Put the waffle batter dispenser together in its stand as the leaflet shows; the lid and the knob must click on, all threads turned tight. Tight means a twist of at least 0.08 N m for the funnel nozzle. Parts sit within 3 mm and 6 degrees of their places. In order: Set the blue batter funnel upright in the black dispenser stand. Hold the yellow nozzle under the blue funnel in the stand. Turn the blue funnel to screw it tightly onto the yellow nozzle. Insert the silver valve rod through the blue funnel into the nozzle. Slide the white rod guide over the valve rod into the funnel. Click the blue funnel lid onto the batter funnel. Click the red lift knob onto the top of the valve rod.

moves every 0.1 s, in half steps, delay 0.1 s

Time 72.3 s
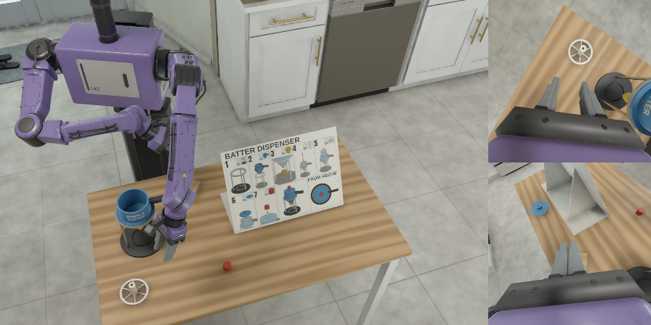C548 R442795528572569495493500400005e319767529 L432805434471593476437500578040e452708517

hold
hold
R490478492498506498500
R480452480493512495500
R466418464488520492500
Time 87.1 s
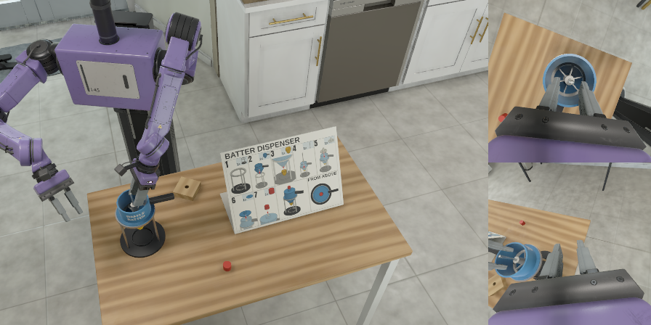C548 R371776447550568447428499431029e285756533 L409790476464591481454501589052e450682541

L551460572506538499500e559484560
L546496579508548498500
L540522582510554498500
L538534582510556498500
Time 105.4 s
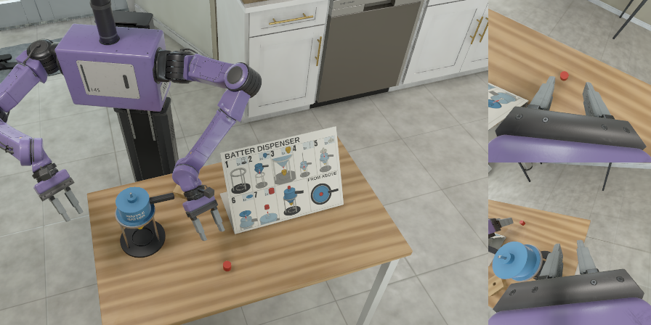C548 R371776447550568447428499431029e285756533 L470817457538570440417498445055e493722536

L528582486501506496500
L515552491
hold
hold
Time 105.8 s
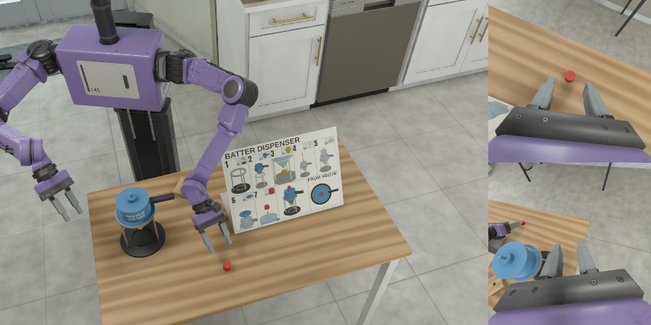C548 R371776447550568447428499431029e285756533 L474830454538569439415500447055e490729530

hold
hold
L511520482
L519542464498502500500
L527556450
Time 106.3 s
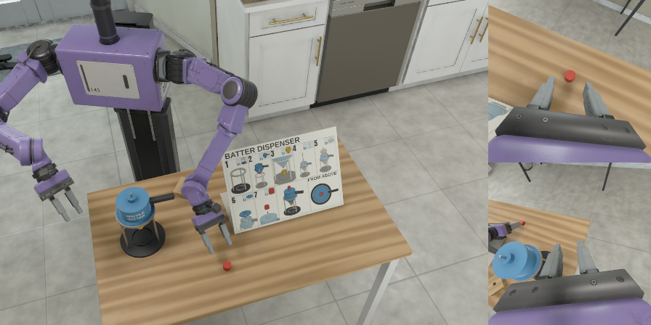C548 R371776447550568447428499431029e285756533 L475831454538569439415500448055e489729530

L527558450
L524550457
L522540465
L514524477
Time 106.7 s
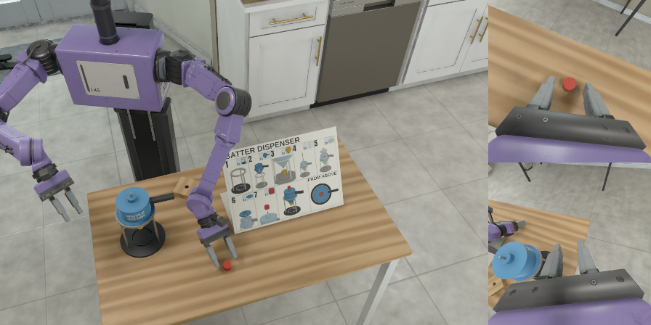C548 R371776447550568447428499431029e285756533 L479840446538569438415500448055e484735524

hold
L501504496
L500502500500500500460
L500500500500500500460
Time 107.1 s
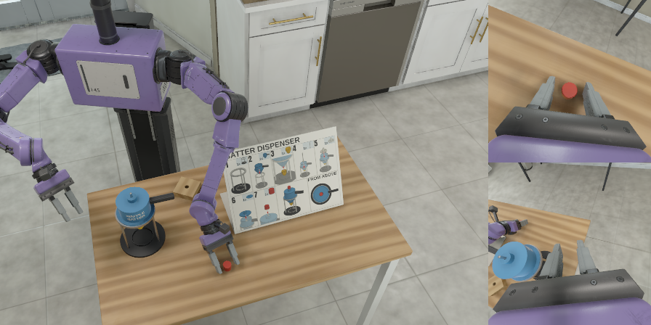C548 R371776447550568447428499431029e285756533 L481843443537569438414500448055e482737522

L500500500500500500460
L500500500500500500473
L500494500
L500472500
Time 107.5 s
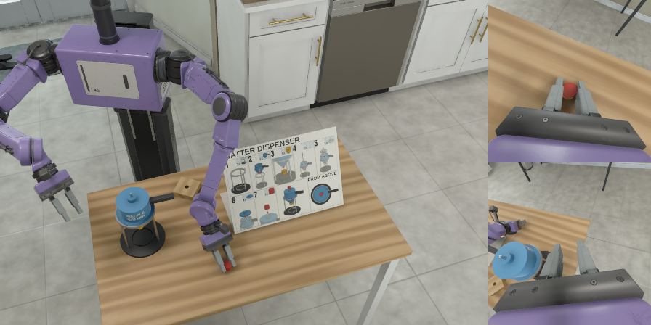C548 R371776447550568447428499431029e285756533 L481843443537569438414500448026e482737522

L500446500e520470519
L500430500e525460526
L500428502
L500448502
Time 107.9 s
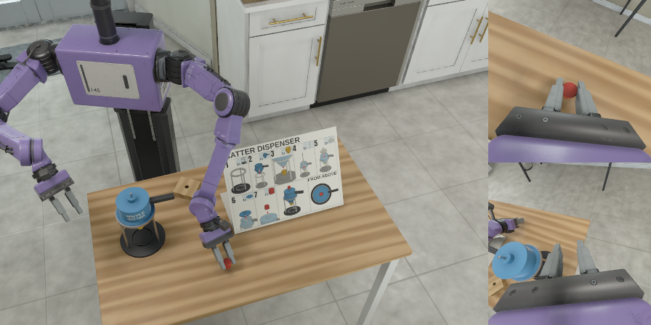C548 R371776447550568447428499431029e285756533 L481837443537569438414500448026e484734524

hold
hold
hold
hold
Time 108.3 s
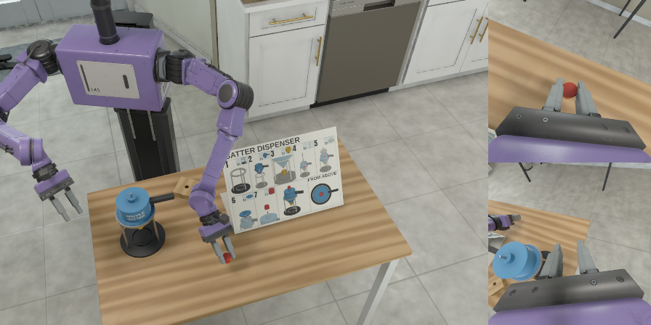C548 R371776447550568447428499431029e285756533 L481830443537569438414500448026e487730527

hold
L492480514500502500500
L483458530
L469428549500504500500
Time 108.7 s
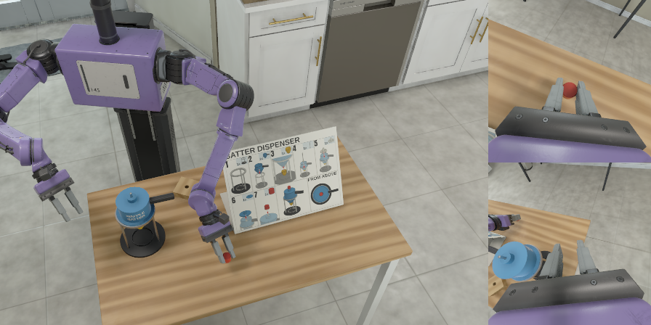C548 R371776447550568447428499431029e285756533 L480829444537569438414500449026e487730527

L455406562500504500500e542456561
L438392567500506500500
L423388566500506500500
L410388560502508500500
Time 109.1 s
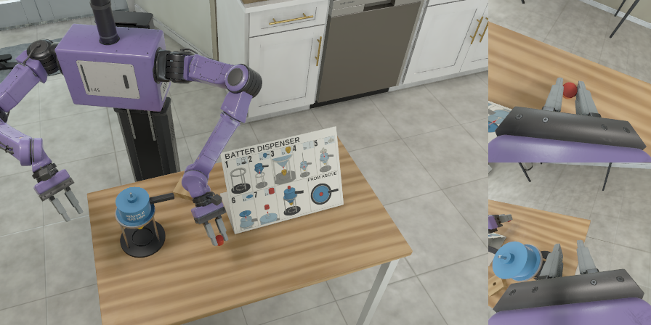C548 R371776447550568447428499431029e285756533 L473815453535569437413499451026e493723536

L401392556502508500500e498446529
L392396552502508498500e485444515
L385400549e470440502
L381406546500506498500
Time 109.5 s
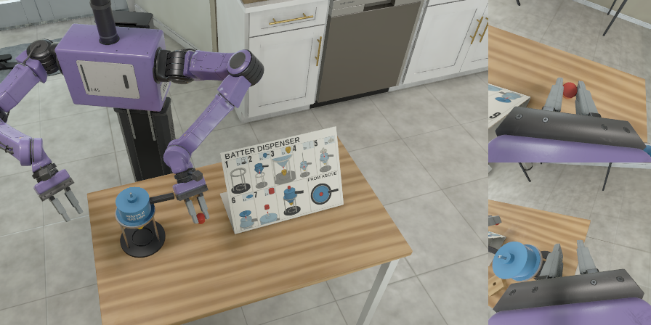C548 R371776447550568447428499431029e285756533 L458798462532569435411499455026e494715542

L377412547502506500500
L371418548502508500500
L367424548502508500500e421426481
L366430553502508500500
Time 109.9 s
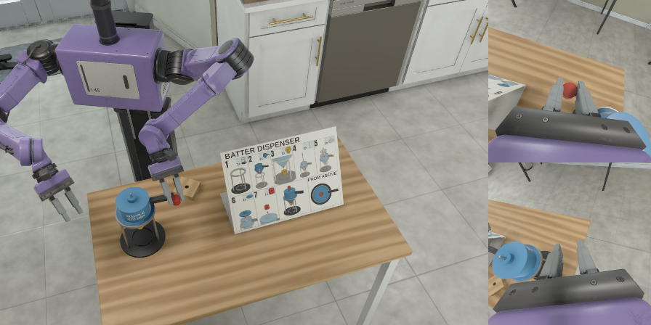C548 R371776447550568447428499431029e285756533 L439785469531569434409500458026e486704540

L364440557502508500500
L370450562502508502500
L377460567500508502500e407446494
L398474563500508502500
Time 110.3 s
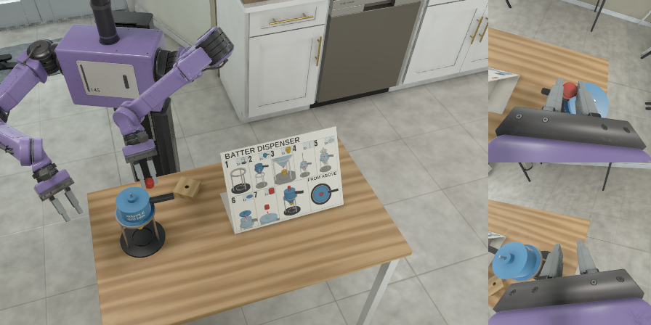C548 R371776447550568447428499431029e285756533 L419775478528569434408500461026e472693538

L421484554
L452494536
L475498519502502500500
hold
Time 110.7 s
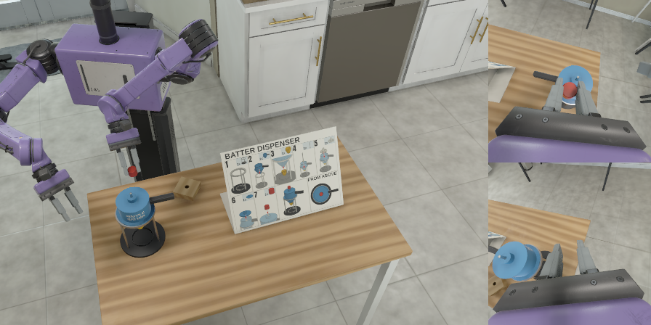C548 R371776447550568447428499431029e285756533 L407773486526569433407500464026e461687538

hold
hold
L499504476
L499510453
L498516429e501530465
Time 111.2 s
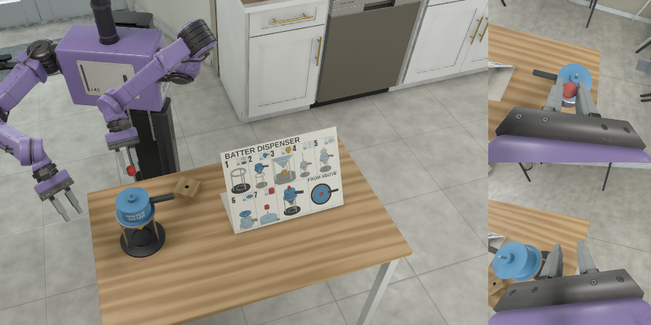C548 R371776447550568447428499431029e285756533 L406773486526570433406500465026e460687538

L499520423
L500524437498502502500
L500526459
L500528480
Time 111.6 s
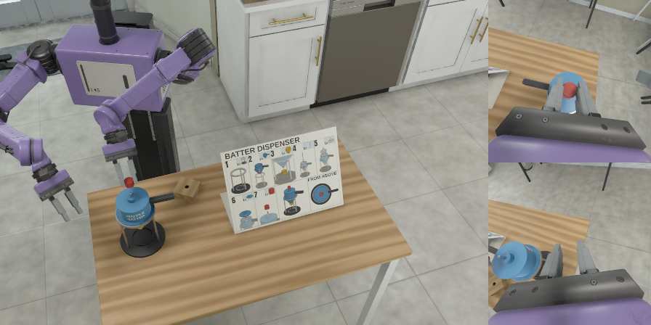C548 R371776447550568447428499431029e285756533 L406775475526570433407501464026e459691533

L498530492
L500530498500500500500
L500530502
L500520502
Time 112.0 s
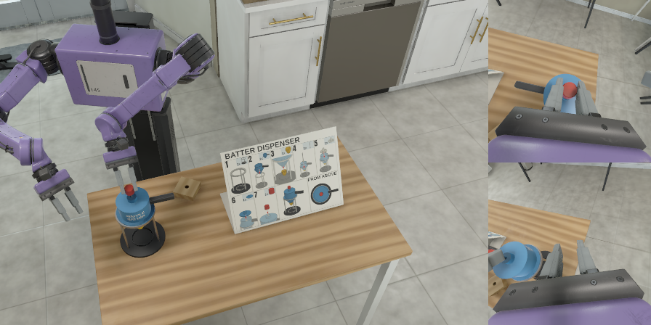C548 R371776447550568447428499431029e285756533 L406780472525570433406500465026e458693530

L500514502
hold
hold
L500508498
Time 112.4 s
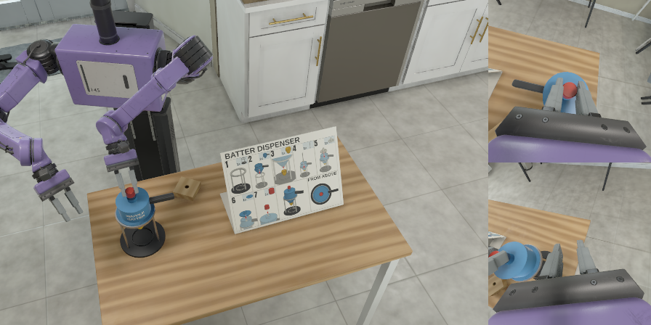C548 R371776447550568447428499431029e285756533 L406783473525570433406500465026e457694529

L501514496
L503520495
L503524495
L503524495
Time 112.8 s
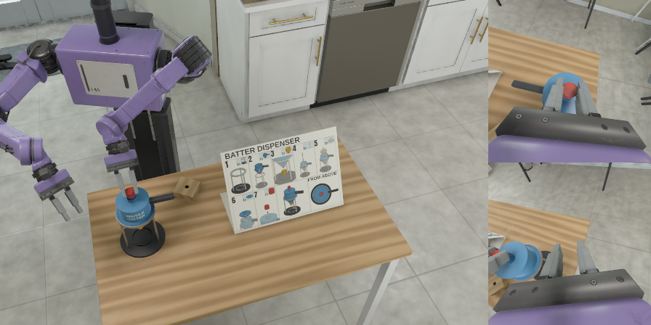C548 R371776447550568447428499431029e285756533 L406783472525569432406500465026e457694528

L501520496
L502510498
L500498502e511502502
L500488502
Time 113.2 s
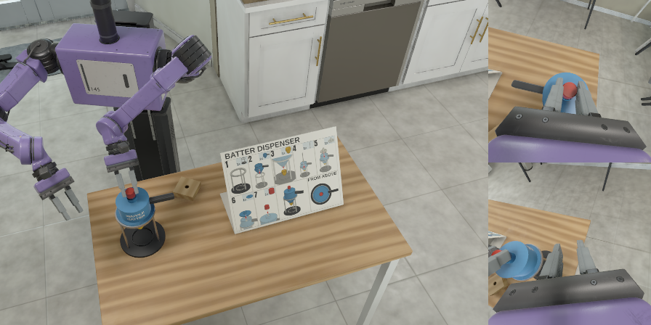C548 R371775447550568447428499431029e285756533 L406783472525569432406500465026e456694528

L498478502
L498476502
hold
L499498504
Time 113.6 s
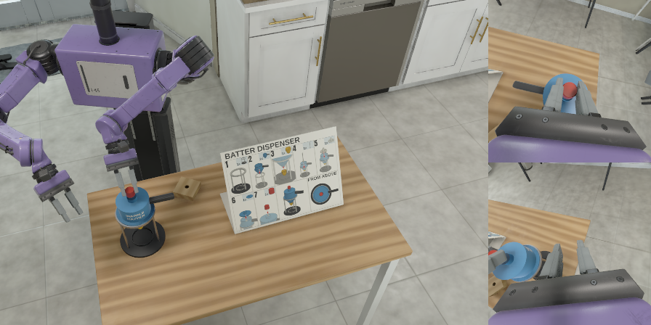C548 R371776446550569447428499431029e285756533 L406781472525570433406500465026e458694529

L498510502
L500518500
L500518500
hold
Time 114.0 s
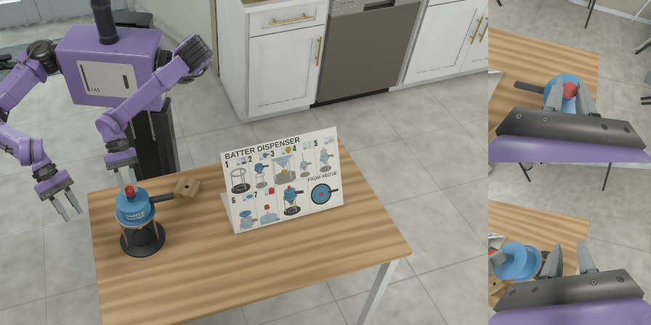C548 R371776447550568447428499431029e285756533 L406781472525569433406500465026e457694529

hold
hold
hold
L498490502
L498480502
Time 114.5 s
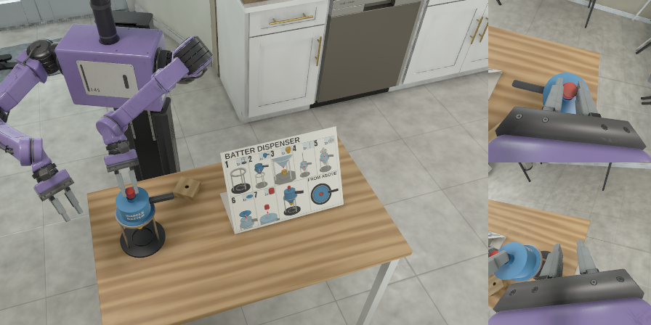C548 R371776447550568447428499431029e285756533 L406783472525570433406500465026e457694529

L498478502
L500486502
L500504502
L500518500
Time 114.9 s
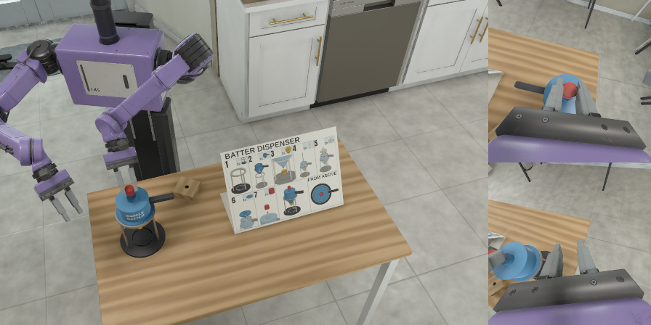C548 R371776447550568447428499431029e285756533 L406780473525569432406500465026e458693530

L500528498
L501528496e497516484
L503526493e499518484
L503526493
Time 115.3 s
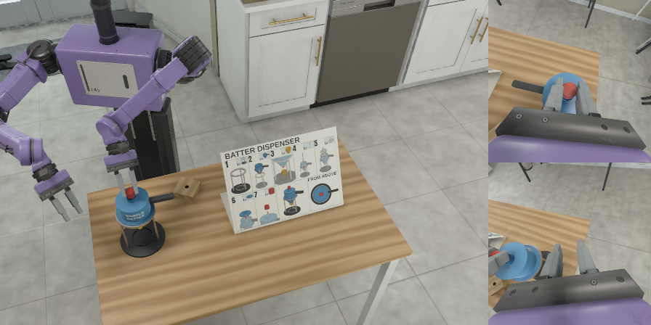C548 R371776447550568447428499431029e285756533 L406783472525569433406500465026e457694529

L505526493502500502500
L505524493
L503512495
L502500500
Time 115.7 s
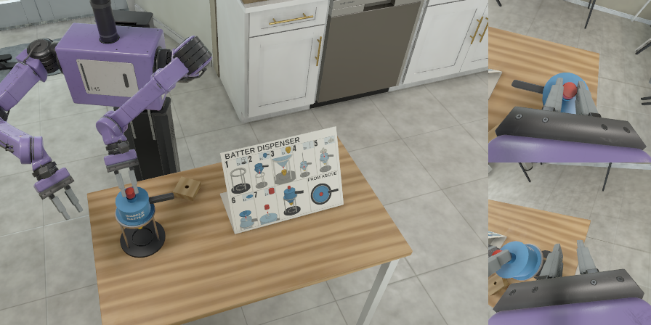C548 R371775448550568447428499431029e285756533 L406783472525569432406500465026e457695528

L500488502
L500478502
L498476502
L499482504
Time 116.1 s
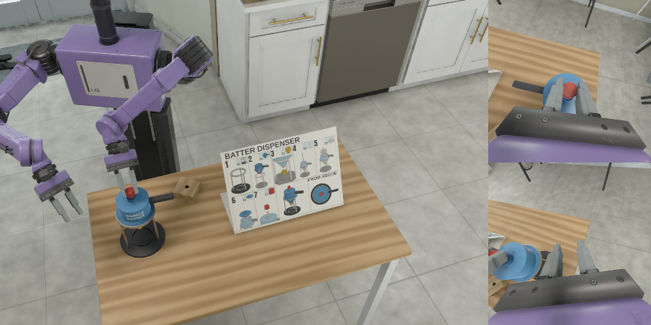C548 R371776446550569447428499431029e285756533 L406781472525570433406500465026e457694529

L499498504
L498510502
L500516500
L500516500
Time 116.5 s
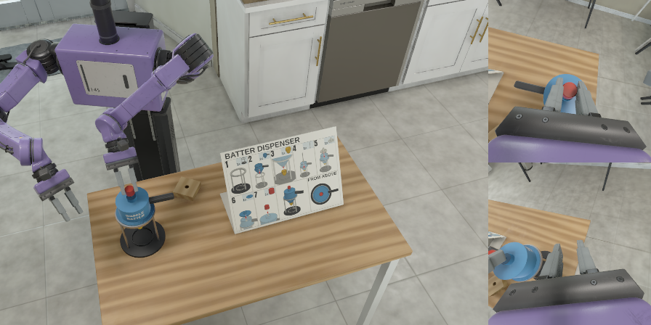C548 R371776447550568447428499431029e285756533 L406781472525570433406500465026e457693530

L500512502
hold
hold
hold
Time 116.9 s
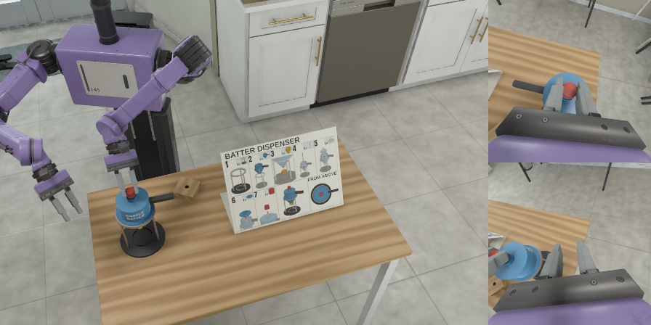C548 R371776447550568447428499431029e285756533 L406783472525570433406500465026e457694529

hold
L498480502e511498506
L498462502e517492515
L498444502e521486524
L500438502e522482528
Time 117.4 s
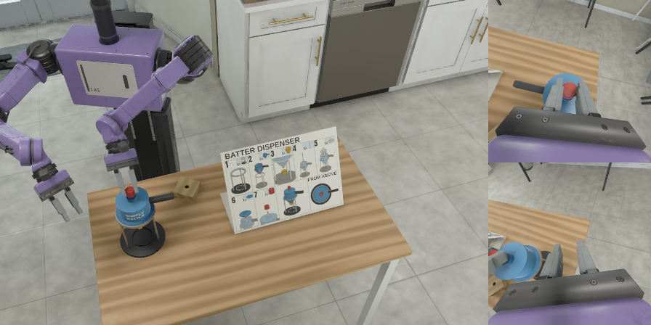C548 R371776447550568447428499431029e285756533 L406781472525570433406500465026e458693530

L500436500e520482529
L500440502e515482526
L500458502e510488518
L500474502e506494509
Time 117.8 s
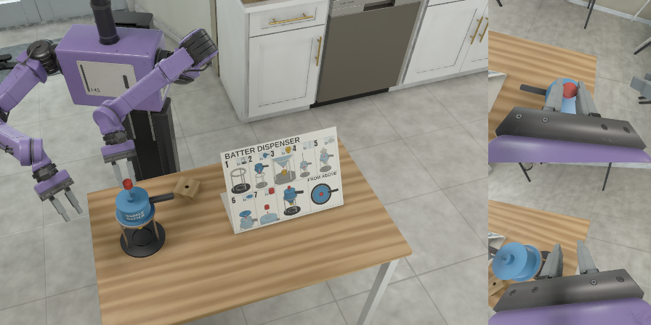C548 R371776447550568447428499431029e285756533 L406771473525570433406500465026e461691534

hold
hold
L498496502
hold
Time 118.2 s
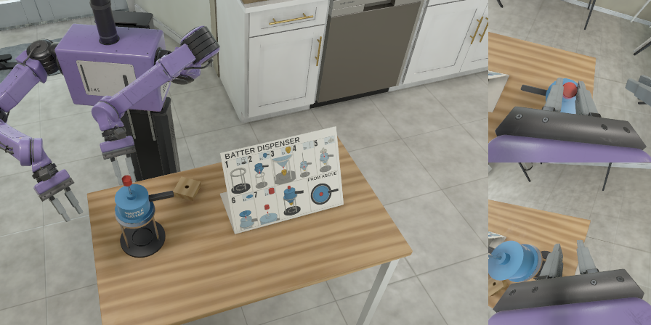C548 R371776447550568447428499431029e285756533 L406768473525570433406500465026e462690535

hold
hold
hold
L498496502
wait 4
L500518502
L498538502
L498558502
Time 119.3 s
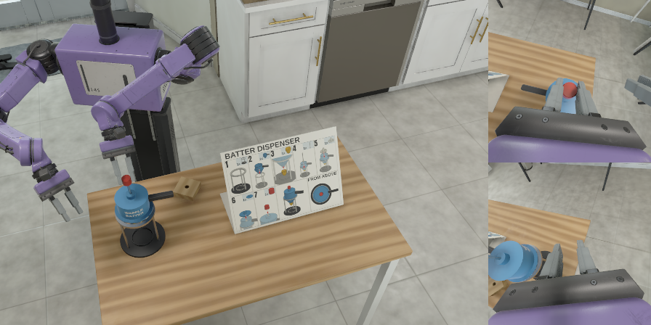C548 R371776447550568447428499431029e285756533 L406768473525570433406500465026e462690535

L498564502
L500560502e482522473
L500554502500500500523e487522474
L500536502
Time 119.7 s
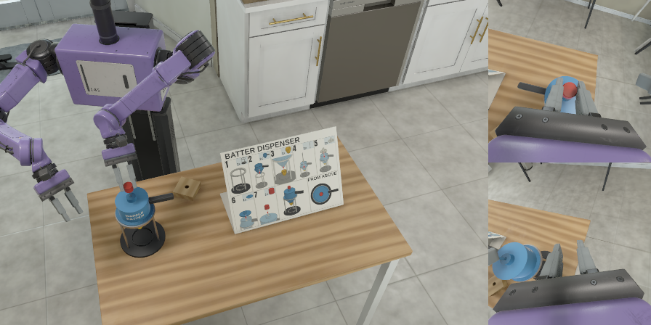C548 R371776447550568447428499431029e285756533 L406777473525570433406500465026e458692531

hold
L500508500
hold
hold
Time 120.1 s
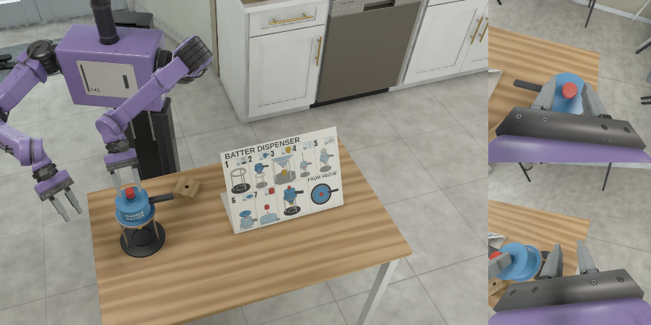C548 R371776447550568447428499431029e285756533 L406782473525570433406500465049e457694529

hold
hold
hold
hold
L502500500
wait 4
L493478516
L486456531
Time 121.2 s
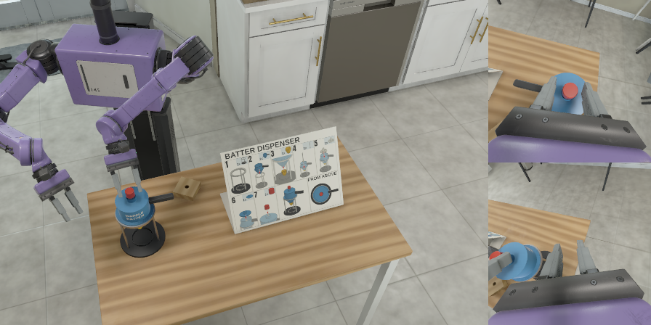C548 R371776447550568447428499431029e285756533 L406782473525570433406500465049e457694529

L472422546500504500500
L467396549500510502500e523460555
L474376525498524502500e564478557
L493366495497536505500e604508555
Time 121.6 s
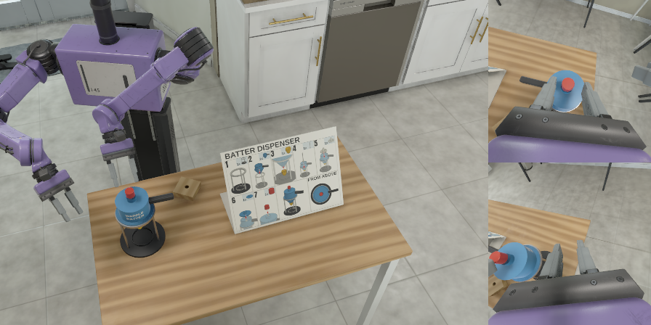C548 R371776447550568447428499431029e285756533 L403773478524570432406499466049e458689534

L519366470496546503500e628532552
L535372461496546501500e630550548
L533392461497542496500
L520414468497534494500
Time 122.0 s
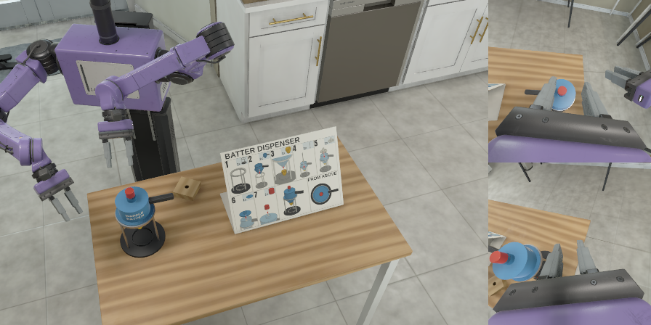C548 R371776447550568447428499431029e285756533 L403753476508569428401497487049e475691543

L506446478
hold
hold
hold
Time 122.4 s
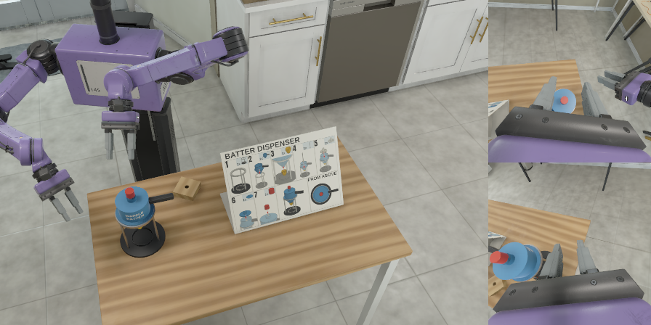C548 R371776447550568447428499431029e285756533 L406742472499569427400500501049e483696545

L502498500
hold
hold
hold
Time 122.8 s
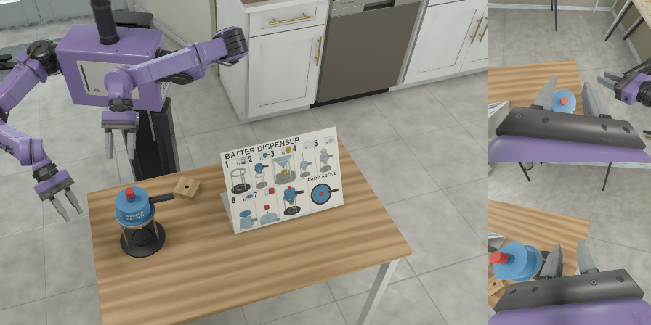C548 R371776447550568447428499431029e285756533 L406741472499568427400500502049e483696545

hold
hold
hold
hold
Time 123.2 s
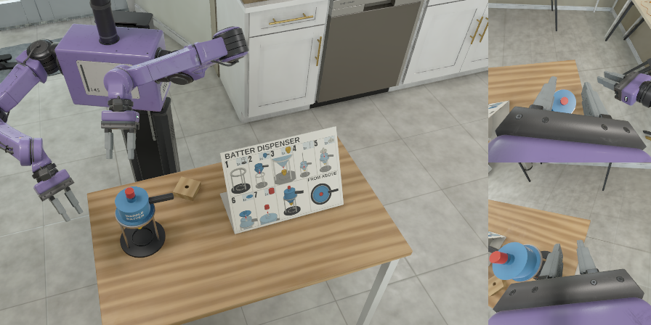C548 R371776447550568447428499431029e285756533 L406741472499568427400500502049e483696546

hold
hold
hold
hold
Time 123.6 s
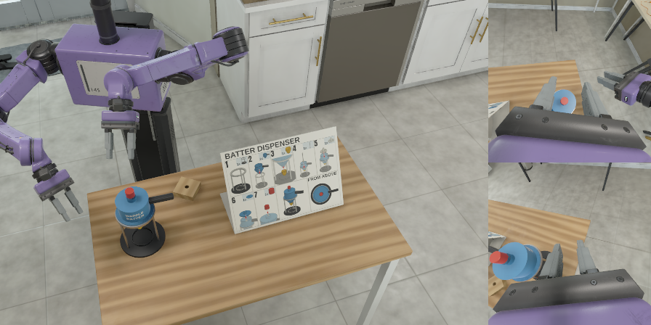C548 R371776447550568447428499431029e285756533 L406741472499568427400500502049e483696546

done
